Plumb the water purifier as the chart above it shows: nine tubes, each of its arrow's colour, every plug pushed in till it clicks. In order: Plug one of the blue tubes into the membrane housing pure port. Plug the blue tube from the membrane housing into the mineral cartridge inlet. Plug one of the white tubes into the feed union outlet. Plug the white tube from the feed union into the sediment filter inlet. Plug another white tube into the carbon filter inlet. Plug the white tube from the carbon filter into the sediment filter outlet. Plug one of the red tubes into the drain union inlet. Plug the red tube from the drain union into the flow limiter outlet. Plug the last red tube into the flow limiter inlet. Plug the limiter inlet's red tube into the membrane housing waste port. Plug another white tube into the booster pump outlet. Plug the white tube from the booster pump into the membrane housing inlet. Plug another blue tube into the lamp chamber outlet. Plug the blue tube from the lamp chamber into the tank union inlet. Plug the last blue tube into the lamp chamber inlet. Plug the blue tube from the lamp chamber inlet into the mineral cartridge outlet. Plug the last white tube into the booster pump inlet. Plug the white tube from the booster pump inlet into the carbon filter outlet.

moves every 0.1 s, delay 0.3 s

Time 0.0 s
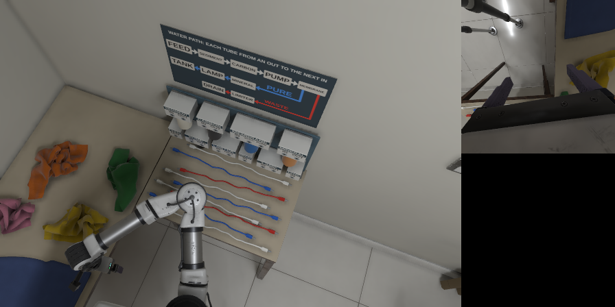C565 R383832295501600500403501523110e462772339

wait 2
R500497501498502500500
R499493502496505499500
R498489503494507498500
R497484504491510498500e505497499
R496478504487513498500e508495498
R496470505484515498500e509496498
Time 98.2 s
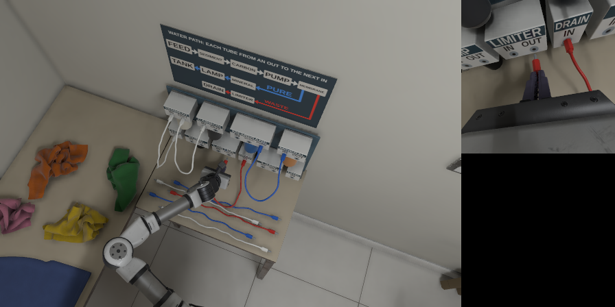C565 R484860399527568568593500463004e403798301

R500500502
R501501504500499500500
R502501506
R503500508
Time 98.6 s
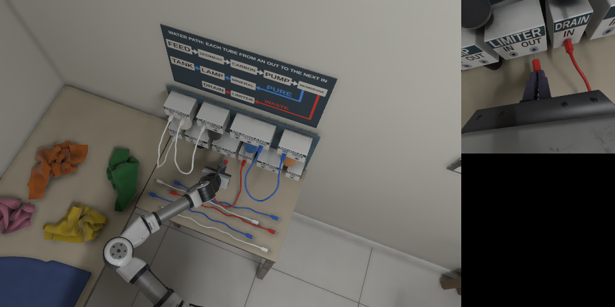C565 R484860399527568568593500463004e403798301

R504500509
R504500510
R504500511
R505499512
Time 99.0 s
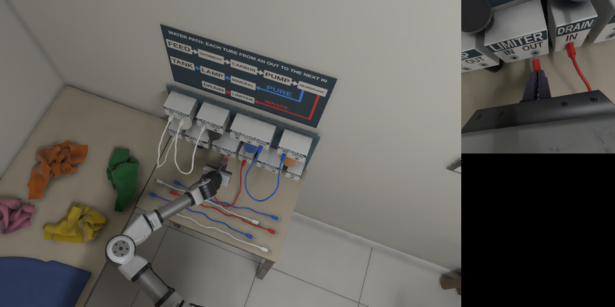C565 R485860402526568568593500464004e405798303

R506500513e509500509
R506500514e510498509
R506501513e508501508
R505501512
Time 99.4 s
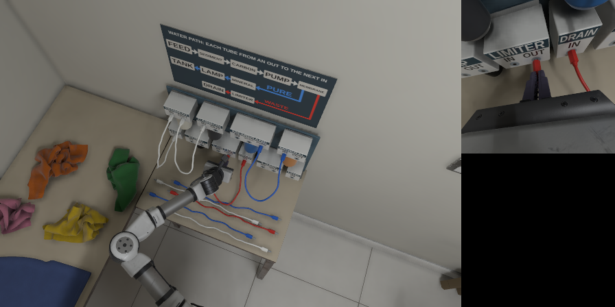C565 R487860406526569568593500464004e408798306

hold
hold
R502501505
R499501499502500499515
R499502497
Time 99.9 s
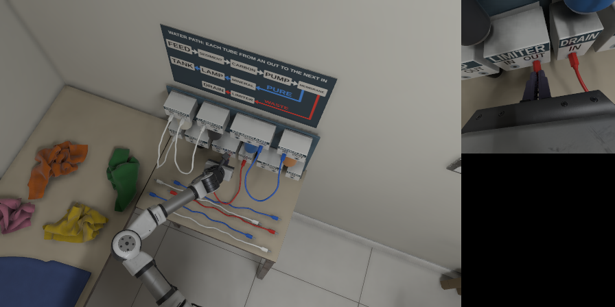C565 R487860406525570567593500464004e409797307

hold
hold
R499499500
R498496497500499500500
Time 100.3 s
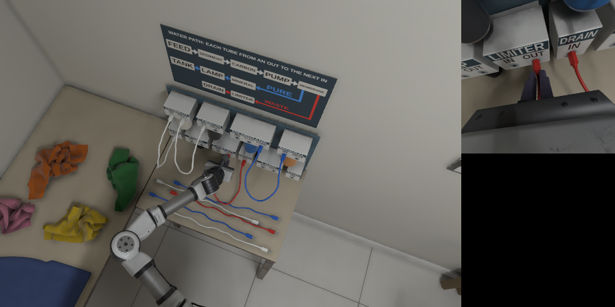C565 R487860406526569568593500464016e408798306

R495492493500496500500
R492488491500492500500
R488486490500488500500
R486487490500484500500
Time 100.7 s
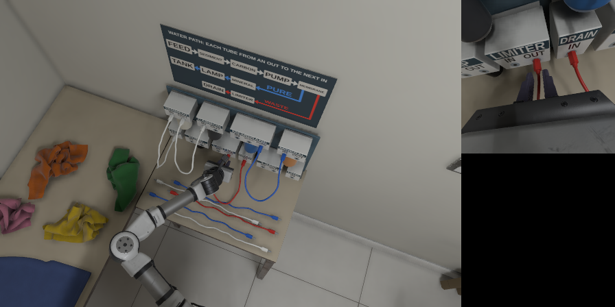C565 R486859405525569568594500466019e407798305

R484488490499482500500
R483491489499481500500e503488498
R483493489499480500500e504489500
R482496489500480500500e505491501
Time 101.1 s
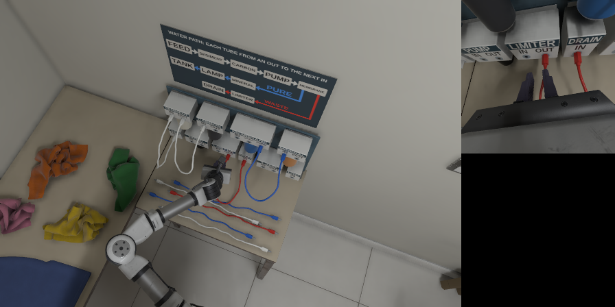C565 R480853400509569572599500488019e406794302

R483497488500481500500
R482499487499481501500
R483500486499481501500e502504505
R482502485499481500500e500514506
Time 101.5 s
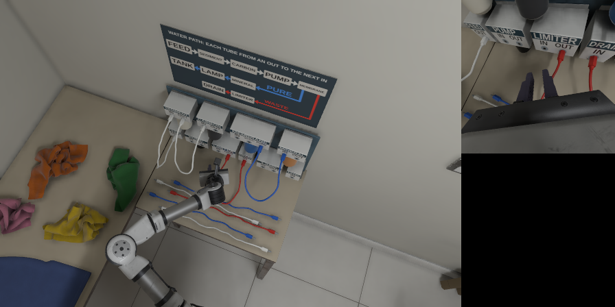C565 R472851395489569571599499516019e407790302

R482504484499481500500e500511505
R482505483500480500500
R483506482500480500500
R482508481499481500500
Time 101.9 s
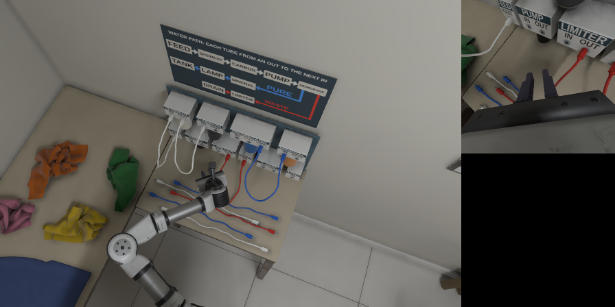C565 R465852388469570564590500543019e407793304

R482509481499481500500
R482510481500481500500e506498504
R482512482500480500500e506496504
R482514482499480500500
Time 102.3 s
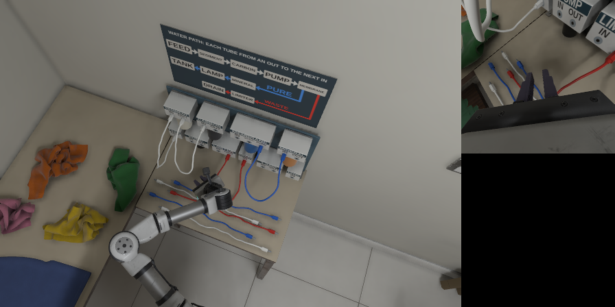C565 R458854381454571554577500564019e408794305

R483516483499481500500
R484519487499483500500
R487520493500486500500e504506506
R491517498500490500500e506502506
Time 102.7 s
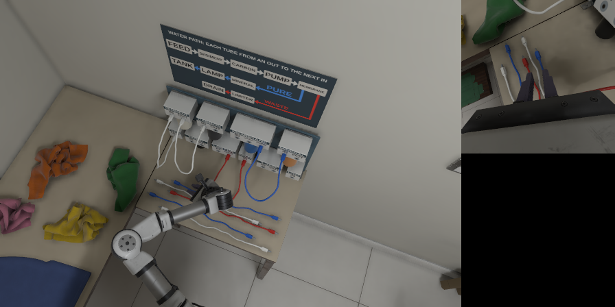C565 R450860374441571539555500584019e410794306

R495512501500495500500e505504505
R497507502500498500500
hold
hold
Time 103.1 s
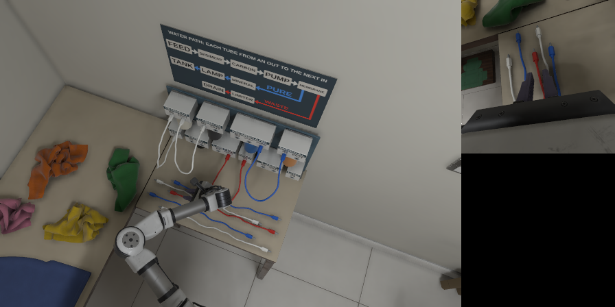C565 R446867371435571527539500592019e411797309

hold
R497502501
R493504503
R487507505499499499500
R482510506
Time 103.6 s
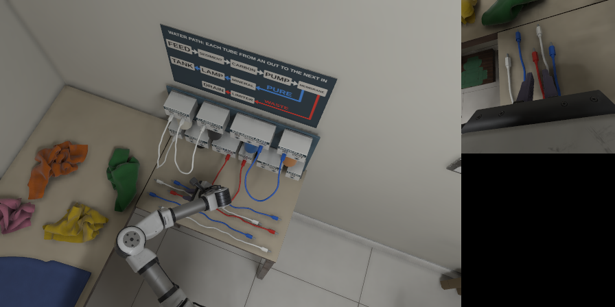C565 R445868371435571527538500593019e411798309

R480515506
R483517505
R490514503
R496510501
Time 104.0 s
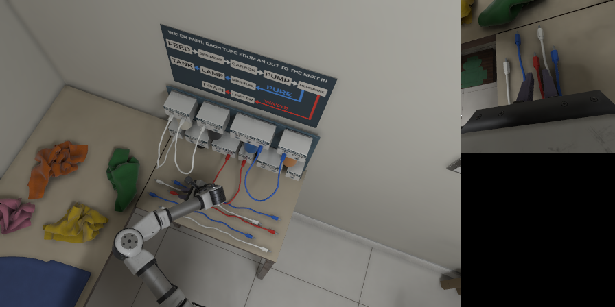C565 R438873374435572525537501593019e408800307

hold
hold
R500501501500500499481
hold
